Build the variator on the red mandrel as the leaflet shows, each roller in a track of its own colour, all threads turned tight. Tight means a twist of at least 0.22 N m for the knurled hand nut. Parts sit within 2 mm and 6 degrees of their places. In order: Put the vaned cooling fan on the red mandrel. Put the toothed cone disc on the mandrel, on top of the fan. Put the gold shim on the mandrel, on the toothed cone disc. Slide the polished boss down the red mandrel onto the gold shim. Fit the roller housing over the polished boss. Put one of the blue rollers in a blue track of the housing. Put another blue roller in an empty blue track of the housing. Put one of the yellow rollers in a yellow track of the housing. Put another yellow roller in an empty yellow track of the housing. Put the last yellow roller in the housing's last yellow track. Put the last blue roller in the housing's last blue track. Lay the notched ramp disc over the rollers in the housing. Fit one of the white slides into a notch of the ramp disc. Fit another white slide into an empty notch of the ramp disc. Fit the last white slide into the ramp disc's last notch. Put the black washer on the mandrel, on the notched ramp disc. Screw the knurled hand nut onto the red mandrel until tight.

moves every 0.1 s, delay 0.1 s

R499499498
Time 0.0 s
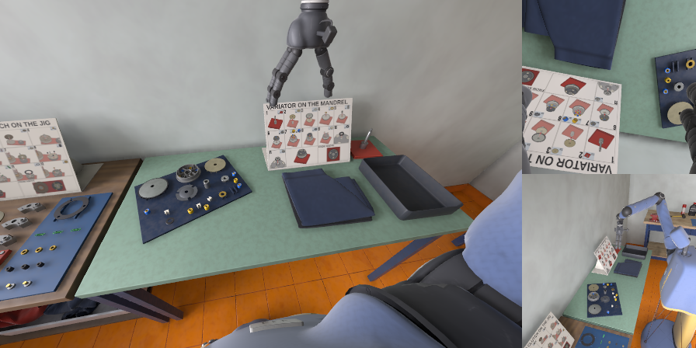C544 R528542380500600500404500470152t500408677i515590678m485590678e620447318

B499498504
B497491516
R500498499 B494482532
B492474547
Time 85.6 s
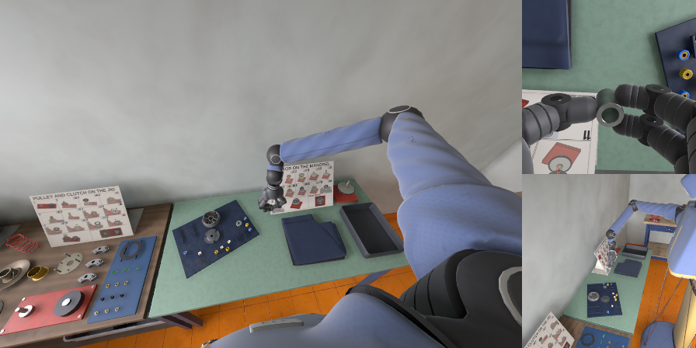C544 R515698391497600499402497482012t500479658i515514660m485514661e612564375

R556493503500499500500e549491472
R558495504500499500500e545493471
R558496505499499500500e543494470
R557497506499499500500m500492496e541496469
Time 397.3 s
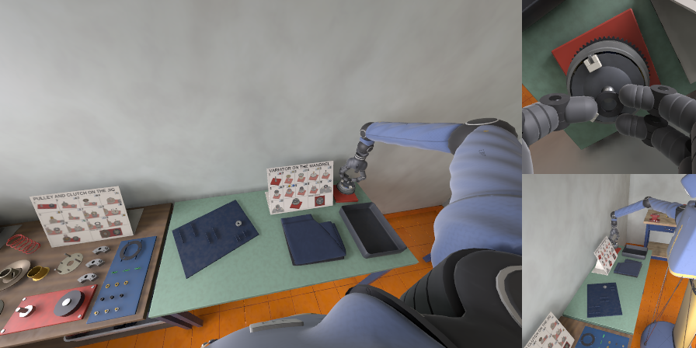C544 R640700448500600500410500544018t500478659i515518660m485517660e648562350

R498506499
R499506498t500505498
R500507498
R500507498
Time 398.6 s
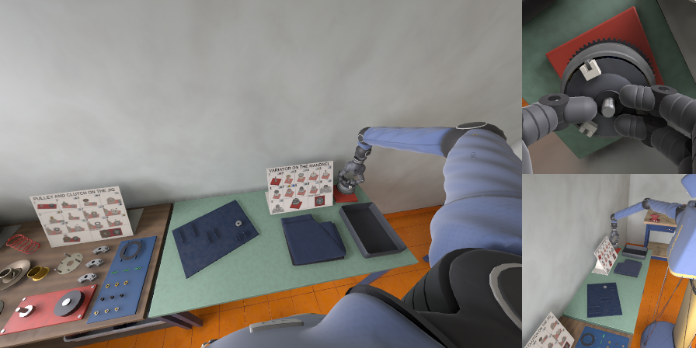C544 R640706448500600500410500544018t500477658i515519659m485517659e646566352

Rt500498501i500503501
Rt500498501i500503501m500502501
R500496498t500498501m500502501
R500491498m500503501
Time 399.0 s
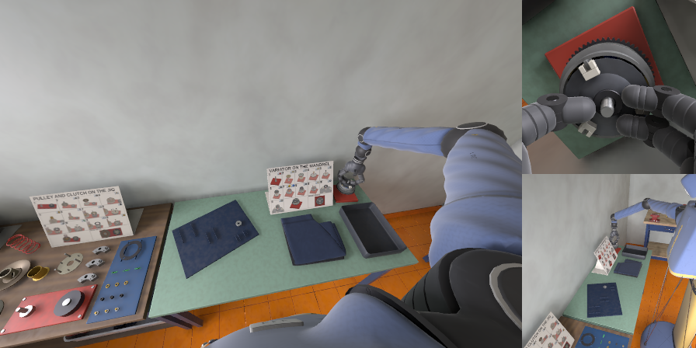C544 R640706448500600500410500544021t500476658i515521659m485518659e646566351

R499483499i500501501m500504501
R499475499t500501500m500503500
R499472498t500502500
R499475498i500499500
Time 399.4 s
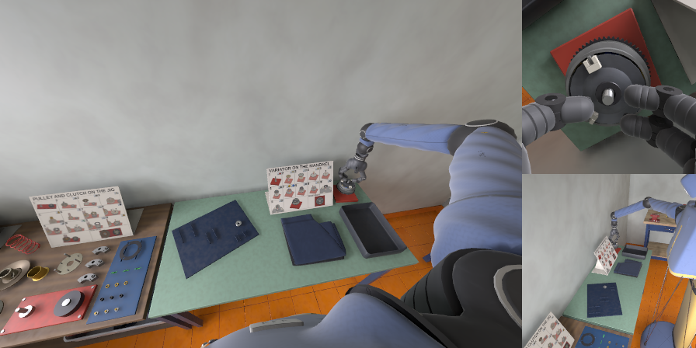C544 R640699448500600500410500544025t500475658i515523660m485522660e648563350

R499484498
R499492499
hold
hold
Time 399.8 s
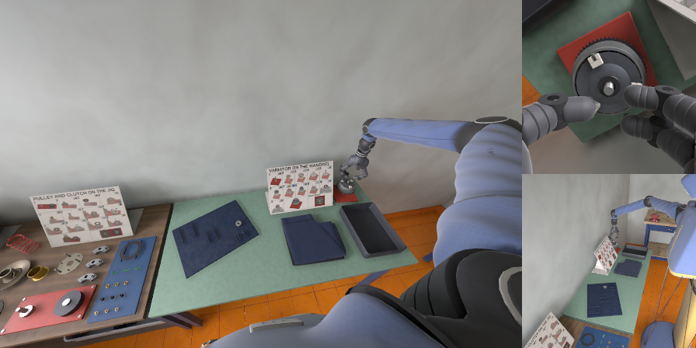C544 R640694448500600500410500544023t500476658i515522660m485522660e650560349

hold
hold
hold
R499496497e495500505
hold
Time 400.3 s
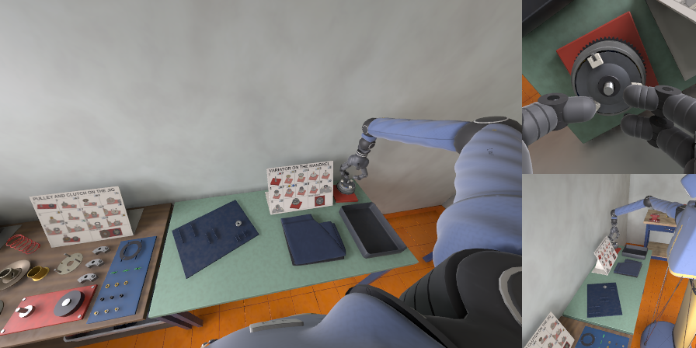C544 R640694448500600500410500544023t500476658i515522660m485522660e649560349

hold
hold
R498493491t500496500i500505500m500504500
R496489481500499500500t500488501i500512500m500511500
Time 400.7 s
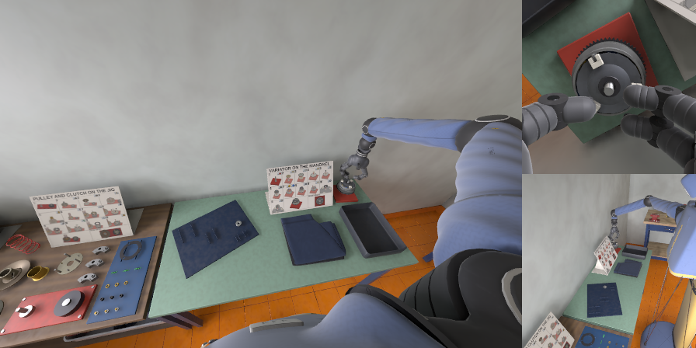C544 R640693448500600500410500544023t500476658i515522660m485522660e650559348

R494491465t500489501i500511500
R493495452500498500500
R491498443t500497500
R486499443499497501500t500499499e525497468
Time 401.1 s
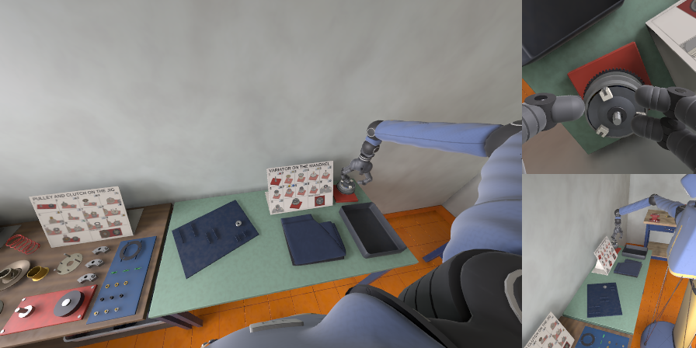C544 R637691432501600501409501542045t500465659i515533660m485533660e660557338

R477500447499497501500e519497474
R467500453499497501500
R456500462499497501500
R449500469499497501500
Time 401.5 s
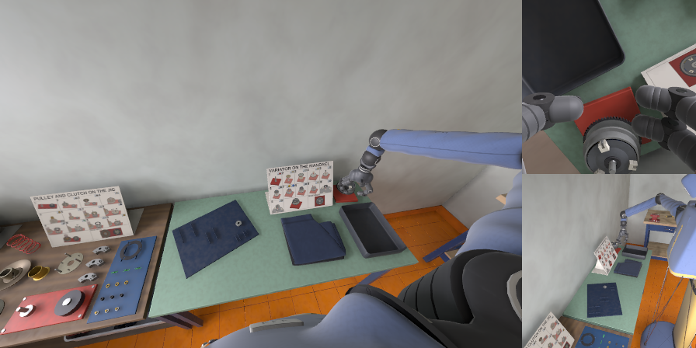C544 R627691412501600500408500539046t500465658i515533660m485533660e669556325

R446500478499497500500
R444500483499497500500e488501518
R442500488500497501500e484501523
R440500490500498501500e481503526
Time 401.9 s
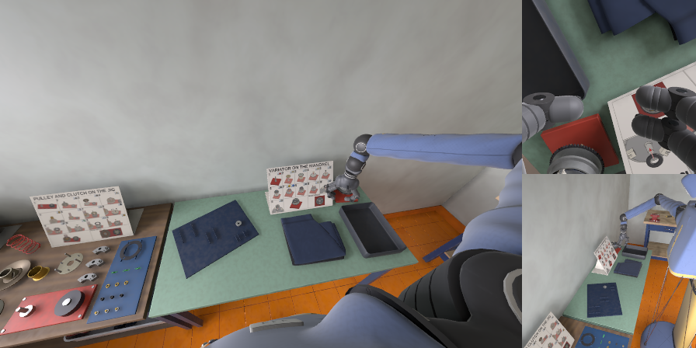C544 R605692403501600500406501535046t500465658i515533660m485533660e667557328

R441500490499498500500e477505530
R441500491499497500500e476504530
R442500491500497501500e474506529
R440499490500497501500e472505530
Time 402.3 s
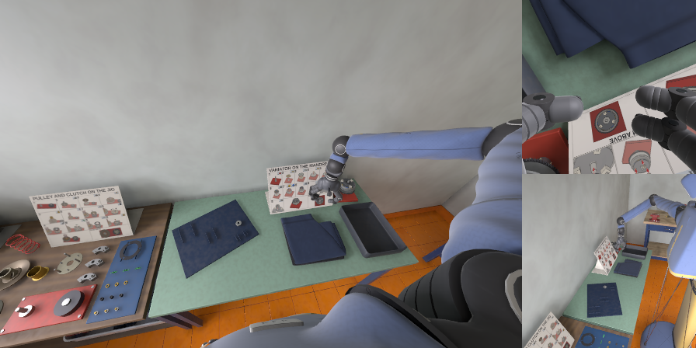C544 R581692399501600500405501531046t500465658i515533660m485533660e659557340

R441500490e471505530
R441500491500498500500e469507530
R442499492500497500500e466507530
R441500491500497501500e463506530
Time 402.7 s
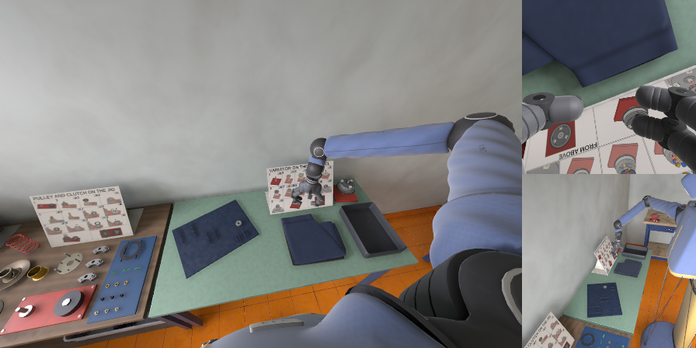C544 R557693396501600500404501528046t500465658i515533660m485533660e646560353

R440500490500497501500
R443501491500498500500
R442504491500497500500
R441507491e455511526
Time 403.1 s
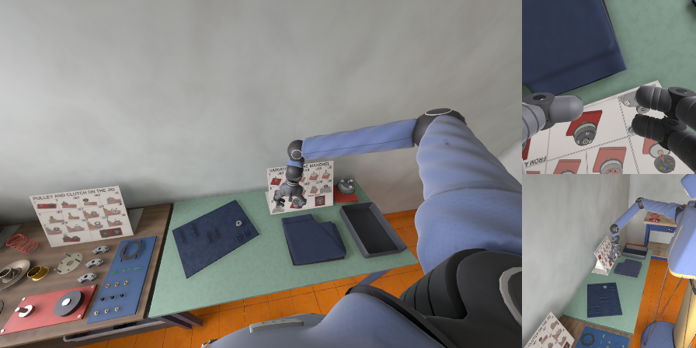C544 R533693392501600500403501525046t500465658i515533660m485533660e629562365

R442510492500497501500e453511524
R443513492500497500500e451514522
R445517493500497500500e451518519
R446520493e451520516
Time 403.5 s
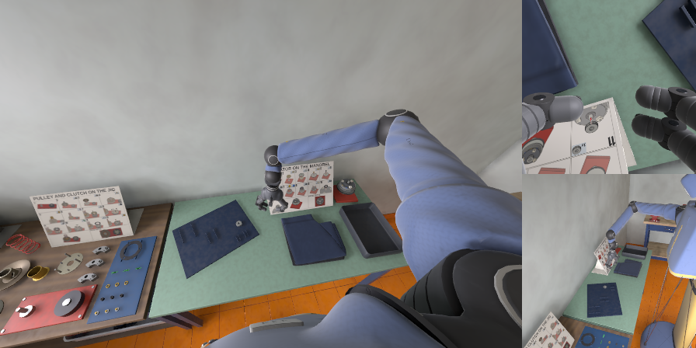C544 R509699389501600499402501520046t500465658i515533660m485533660e608567376

R447523494501498501500e451522513
R448526494501497501500e450521511
R449528495501497501500
R451529495501497500500
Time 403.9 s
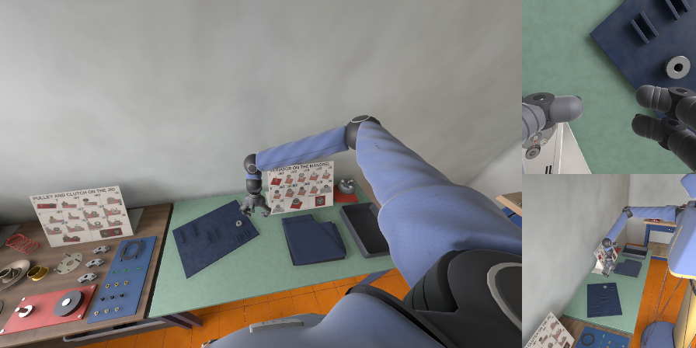C544 R488710387500600499401501517046t500465658i515533660m485533660e587575382

R453529495
R457526496501498501500
R466520496501498501500
R476513497e476510499
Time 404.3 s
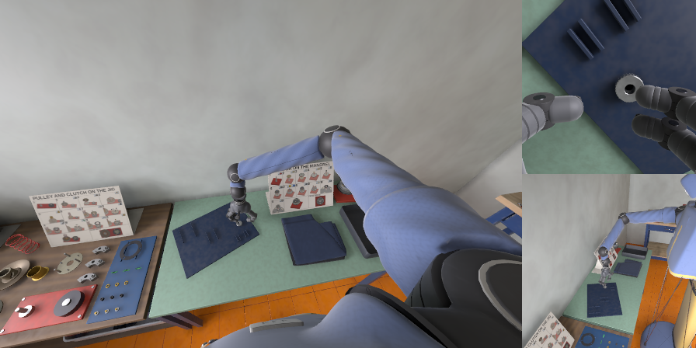C544 R469722385500600500401501514046t500465658i515533660m485533660e567585383

R488505498
R496501499
hold
hold
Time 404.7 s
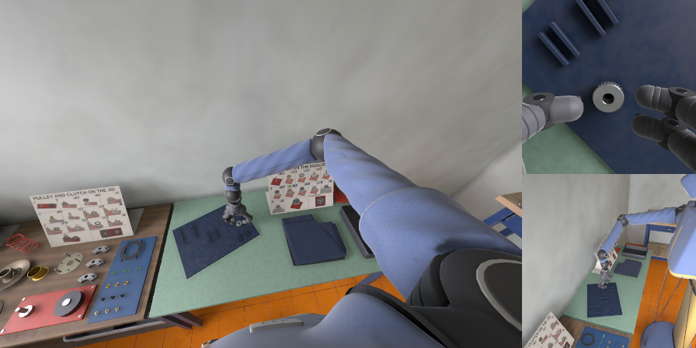C544 R465725385500600500401500513046t500465658i515533660m485533660e560588383

hold
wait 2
R499499500
hold
R500499499
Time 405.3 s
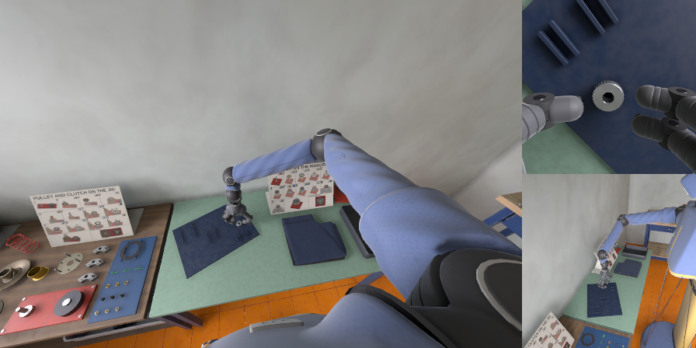C544 R465725385500600500401500513046t500465658i515533660m485533660e560588383

hold
hold
R500507498
R500515498
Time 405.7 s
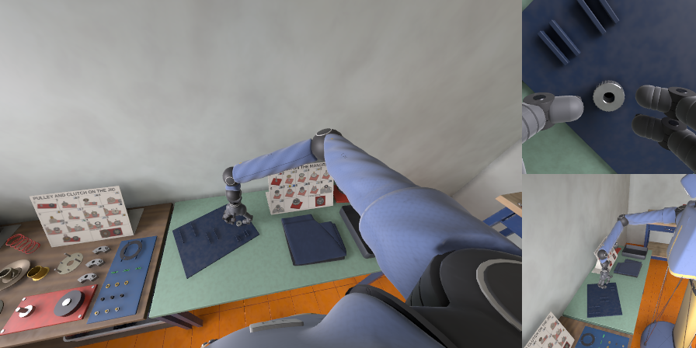C544 R465725385500600500401500513046t500465658i515533660m485533660e561588383

R500518498
R500514499
R500507499500500500500
hold
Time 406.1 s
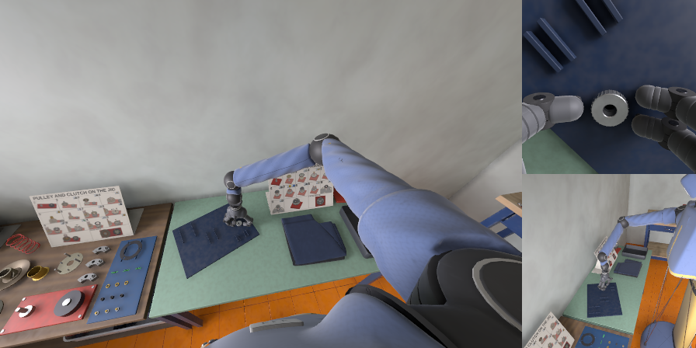C544 R465732385500600500401500513046t500465658i515533660m485533660e559593382

hold
Rt500504500i500496500m500496500
hold
hold
Rt500505500i500496500m500496500
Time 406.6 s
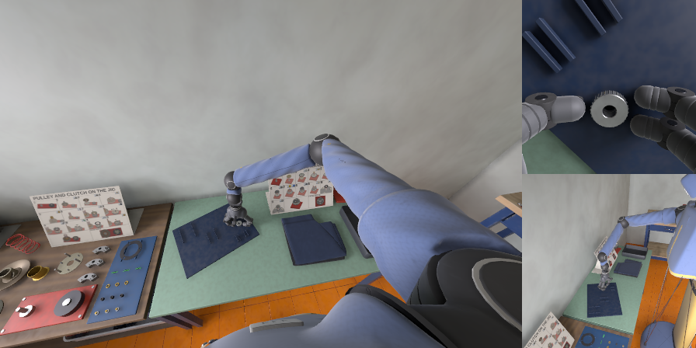C544 R465732385500600500401500513041t500467658i515531659m485531659e560593382

Ri500496501m500496501
Rt500504500i500496501m500496501
Rt500503500i500496501m500496501
Ri500495500m500495500
